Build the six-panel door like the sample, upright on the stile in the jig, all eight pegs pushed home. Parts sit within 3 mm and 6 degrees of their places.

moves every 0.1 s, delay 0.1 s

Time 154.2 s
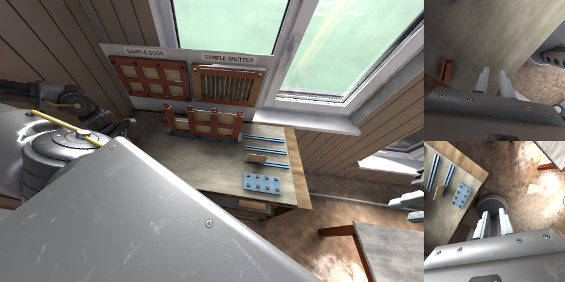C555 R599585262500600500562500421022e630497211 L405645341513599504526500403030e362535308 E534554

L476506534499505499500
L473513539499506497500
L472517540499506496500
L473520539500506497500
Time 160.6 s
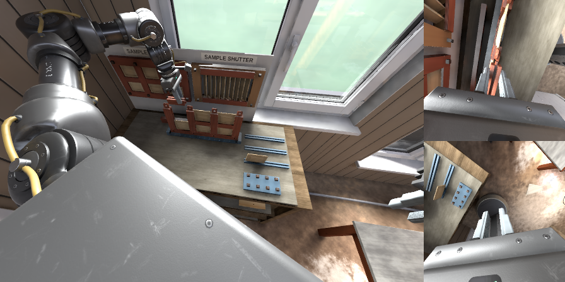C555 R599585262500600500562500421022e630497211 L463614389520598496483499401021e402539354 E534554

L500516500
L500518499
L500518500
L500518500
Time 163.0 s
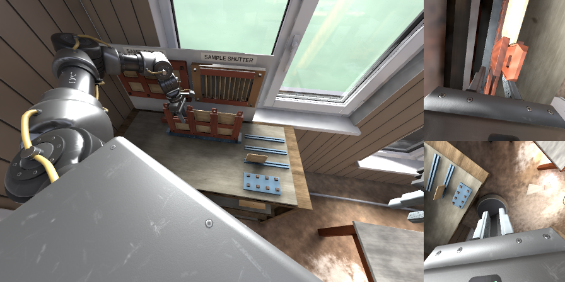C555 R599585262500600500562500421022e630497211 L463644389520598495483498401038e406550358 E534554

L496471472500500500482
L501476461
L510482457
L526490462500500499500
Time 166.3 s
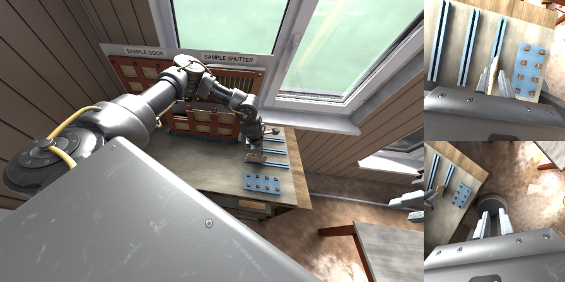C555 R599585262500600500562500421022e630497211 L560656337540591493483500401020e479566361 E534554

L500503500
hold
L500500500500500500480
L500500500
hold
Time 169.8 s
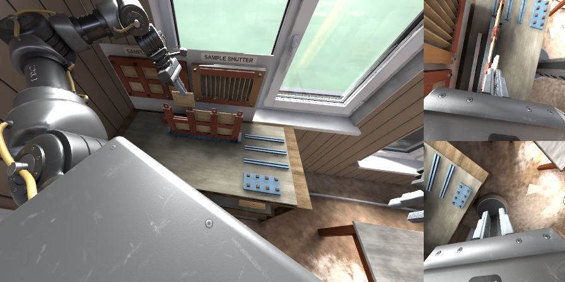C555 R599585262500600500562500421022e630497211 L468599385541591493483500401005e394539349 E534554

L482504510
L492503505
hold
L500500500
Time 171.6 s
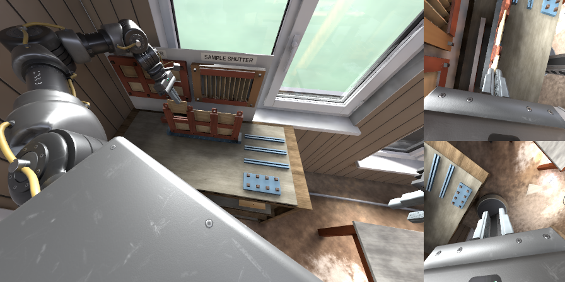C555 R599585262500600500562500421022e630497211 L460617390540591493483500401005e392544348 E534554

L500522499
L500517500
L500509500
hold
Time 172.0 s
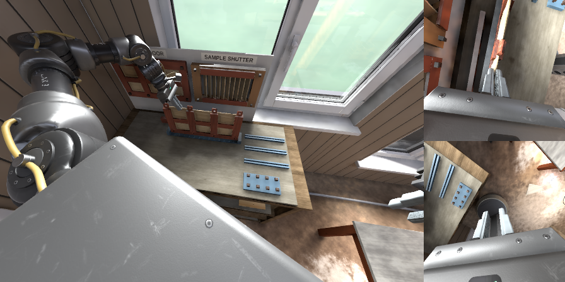C555 R599585262500600500562500421022e630497211 L460627390540591493483500401005e392547349 E534554

hold
hold
L500502500500500500517
hold
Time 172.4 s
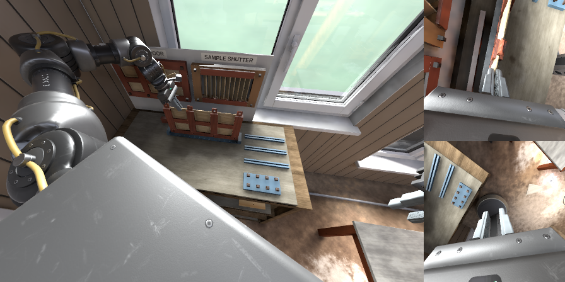C555 R599585262500600500562500421022e630497211 L460628390540591493483501401010e392547349 E534554

hold
hold
L500497499
L500487499
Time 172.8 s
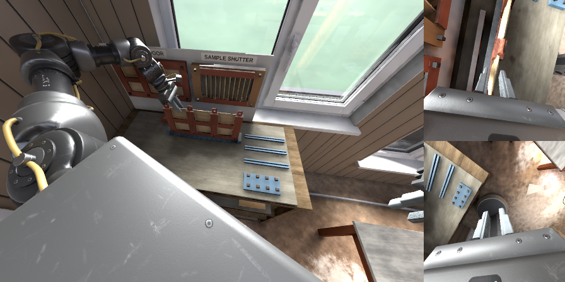C555 R599585262500600500562500421022e630497211 L460628390540591493483500401022e392547349 E534554

L500474500500500501514
L501460502e501484499
L502454505500500503500e508478503
L504460516500498508500
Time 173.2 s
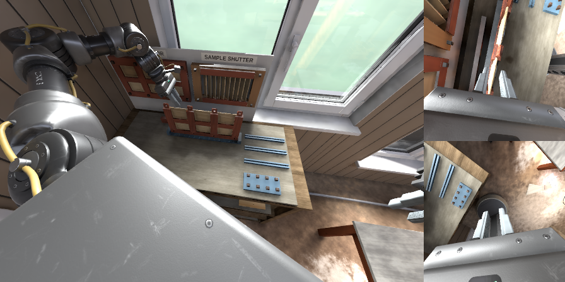C555 R599585262500600500562500421022e630497211 L460613391539592494483500401036e393542349 E534554

L508474527500497514500
L512500532501498517500
L514525531502499518500
L512543524502500516500
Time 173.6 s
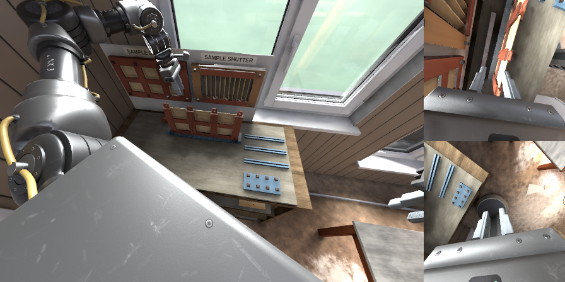C555 R599585262500600500562500421022e630497211 L464609401522598496486499401036e406534356 E534554

L509551516502500512500
L505555510502501509500
L503556506502501506500
L503557503502501505500
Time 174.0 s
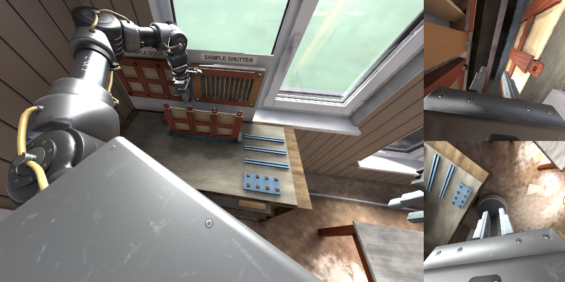C555 R599585262500600500562500421022e630497211 L467630407505600498486498401036e425539364 E534554

L503556502502500504500
L503551501
L502545500501501501500
L501535500501501501500
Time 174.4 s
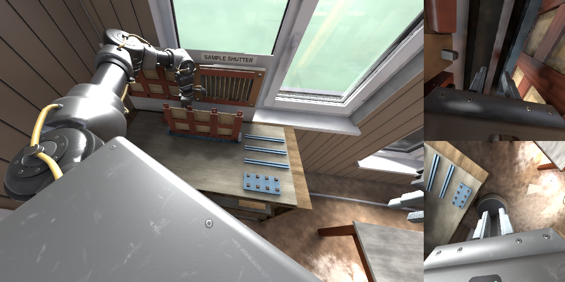C555 R599585262500600500562500421022e630497211 L469652408501600499485499401036e433552366 E534554

L500525500
L500513500
hold
L500500500
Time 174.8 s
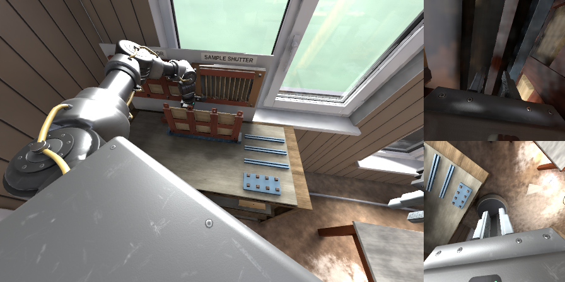C555 R599585262500600500562500421022e630497211 L469661408500600500485500401036e436559366 E534554

hold
L500501500
L501508499
L501516499
L500517500
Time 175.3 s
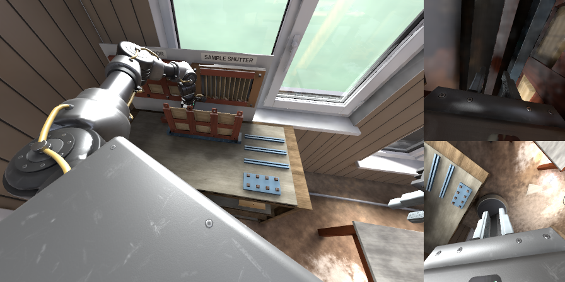C555 R599585262500600500562500421022e630497211 L469663408500600500485500401036e437559367 E534554

L500514500
L500512500
L500512500
L500512500
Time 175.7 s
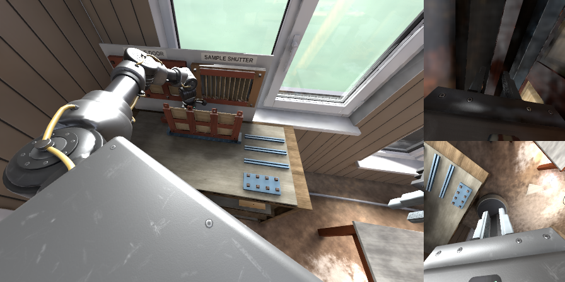C555 R599585262500600500562500421022e630497211 L469669408500600500485500401036e439564366 E534554

L500511500
L500507500
hold
L500500500
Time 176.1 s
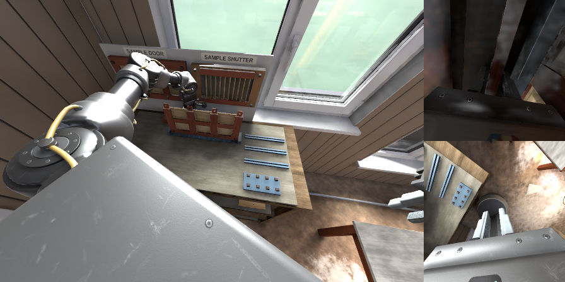C555 R599585262500600500562500421022e630497211 L469673408500600500485500401036e441567366 E534554

L500500499500500500464
hold
hold
hold
hold
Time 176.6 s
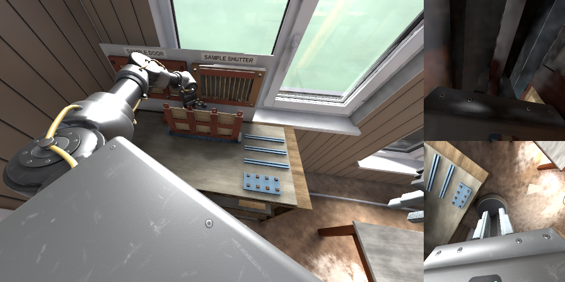C555 R599585262500600500562500421022e630497211 L469673408500600500485500401022e440567366 E534554

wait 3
L500487500
L500473500e492478502
L500459501
L500451499
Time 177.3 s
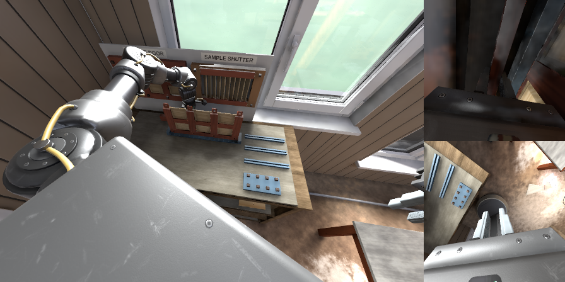C555 R599585262500600500562500421022e630497211 L469666408500600500485500401022e439563366 E534554

L501446498
L503445497
L506444495
L510445491
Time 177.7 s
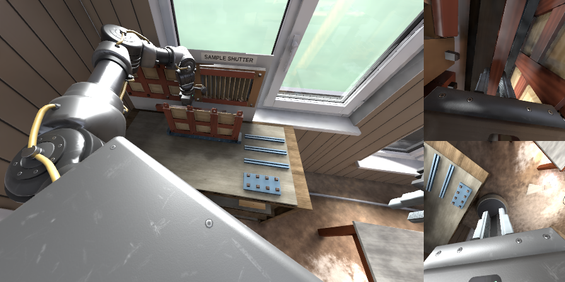C555 R599585262500600500562500421022e630497211 L470641407500600500485500401022e432546366 E534554

L514447487
L517448484
L519450481500497500500e502470495
L521453479500494500500e506466494
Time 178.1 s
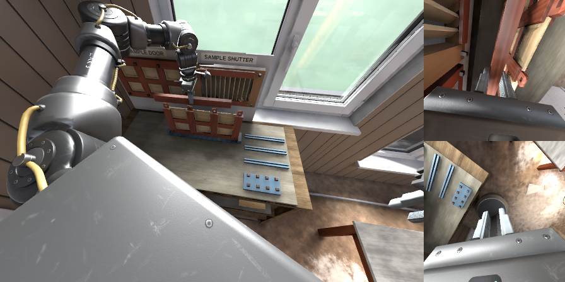C555 R599585262500600500562500421022e630497211 L475622402500600500485500401022e430537364 E534554

L523460478499488500500e510468494
L523469478499484500500e512472494
L523477479500481500500e511480495
L522484479500481500500e511484496
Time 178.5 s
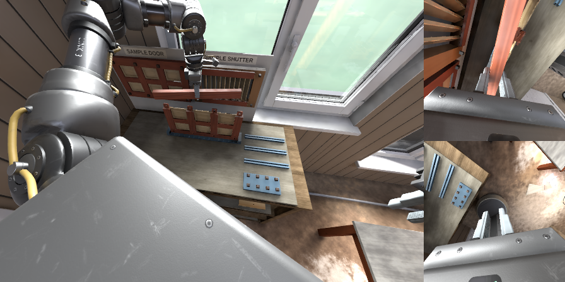C555 R599585262500600500562500421022e630497211 L484607392500600500504500400022e433524362 E534554

L522489479500481500500e512486497
L522492478500481500500e513489498
L522494478500481500500e513496500
L523496478499481500500e513497500
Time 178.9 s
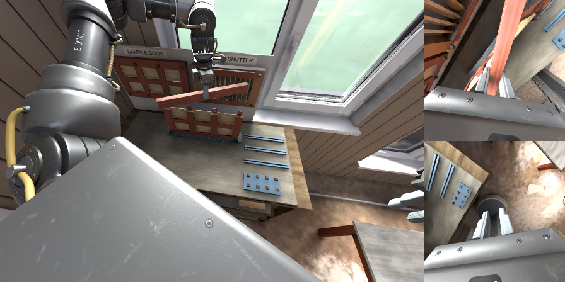C555 R599585262500600500562500421022e630497211 L494603383500600501532501405022e438518360 E534554

L523499478499481499500e516492498
L523500478500481499500e517491497
L522501478500481500500e518496499
L522503478500481500500e518501501
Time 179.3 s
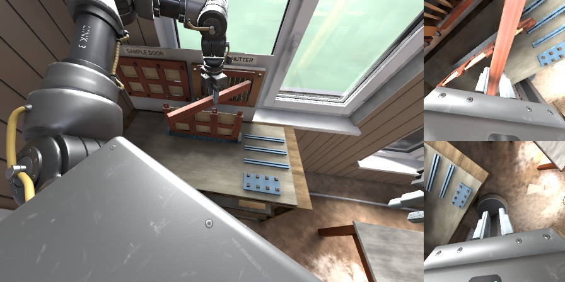C555 R599585262500600500562500421022e630497211 L504603373500600500560500420022e447516360 E534554

L523504477500480500500
L523504477500481500500
L522504478500481500500
L522504478500481500500
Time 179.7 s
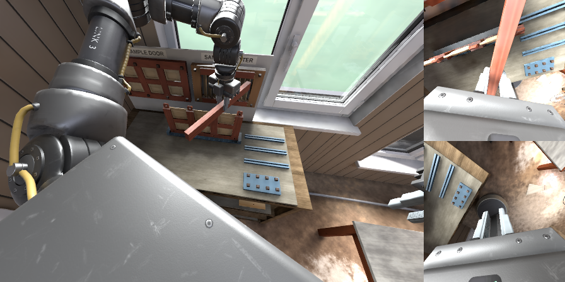C555 R599585262500600500562500421022e630497211 L512605365500600500578500437022e453517360 E534554

L522503479500481500500
L522502478500481500500e522500497
L521499480500483499500e521494494
L518497481500486499500e519489492
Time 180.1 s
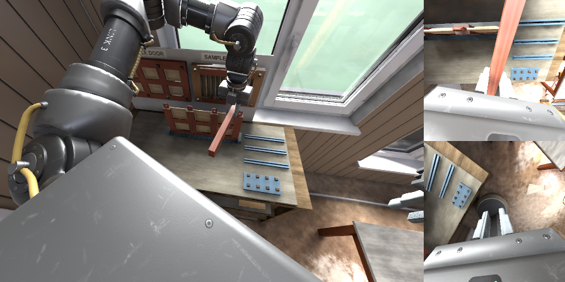C555 R599585262500600500562500421022e630497211 L521606356500600500592501461022e462518359 E534554

L516494483500490500500e517490492
L514493486500495500500e515493493
L508495492499498500500
hold
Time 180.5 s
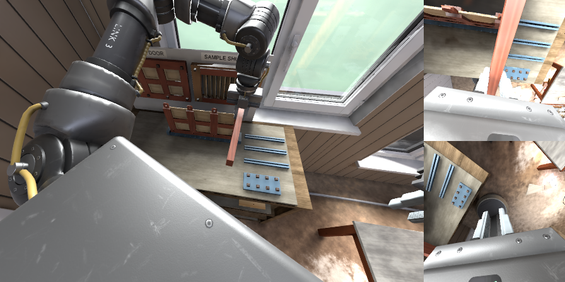C555 R599585262500600500562500421022e630497211 L528604349500600500596500473022e470514356 E534554

hold
hold
L500499500
hold
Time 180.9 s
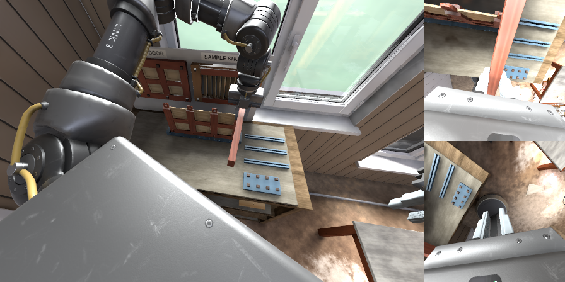C555 R599585262500600500562500421022e630497211 L528604349500600500596500473022e470514356 E534554

hold
hold
L500499500
hold
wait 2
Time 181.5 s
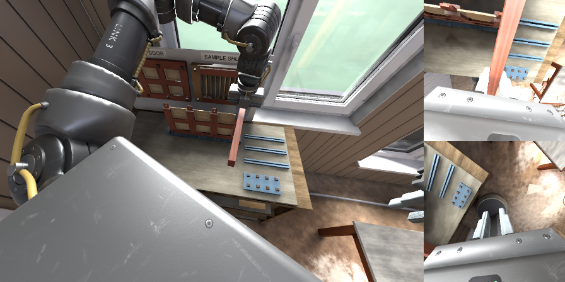C555 R599585262500600500562500421022e630497211 L528604349500600500596500473022e471514356 E534554

B500500505
B500500519
B500500538
R498499502 L497500501 B500500552
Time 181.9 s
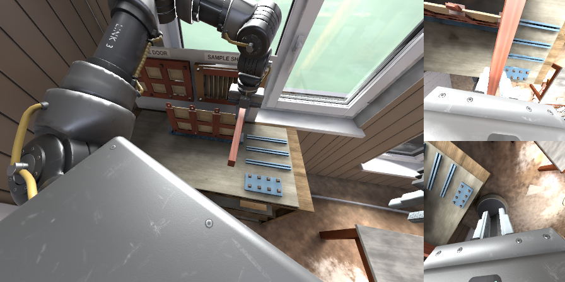C555 R599585262500600500562500421022e629497209 L528604349500600500596500473022e472514357 E534554

B500500557
B500500553
B500500540
B500500520
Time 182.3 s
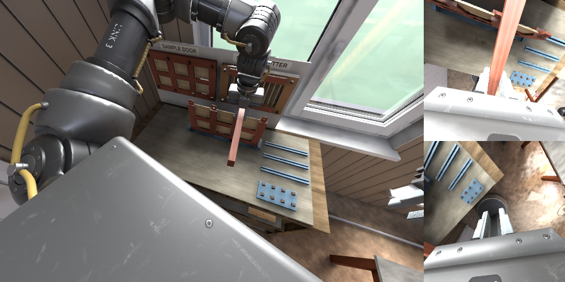C555 R599585262501600500562499422022e630497208 L528604349500600499596500473022e473514356 E534554

R502501497 L503498498
R503501497 L503498498
hold
hold
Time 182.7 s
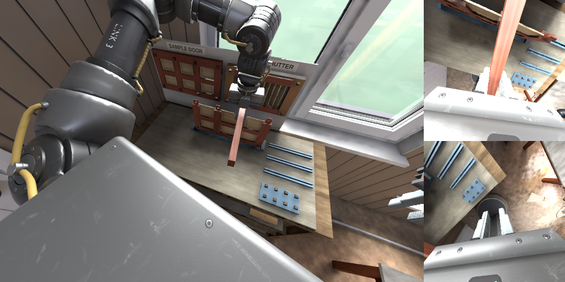C555 R599585262500600500562500421022e630497211 L528604349500600500596500473022e470514356 E534554

hold
L499493503500496500500
L499487506500491500500
L499486509500487500500
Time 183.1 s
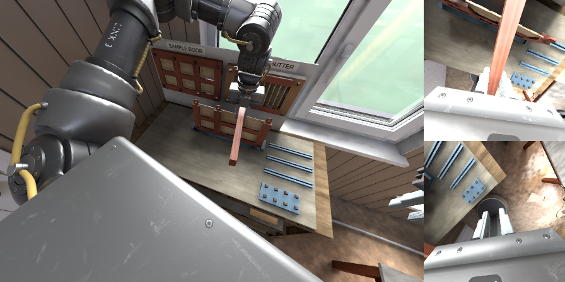C555 R599585262500600500562500421022e630497211 L528602350500600500597500477022e470513356 E534554

L498491512500484500500
L497495516500482500500e496495498
L496498517500482500500e497492497
L496499517501482500500e498495498
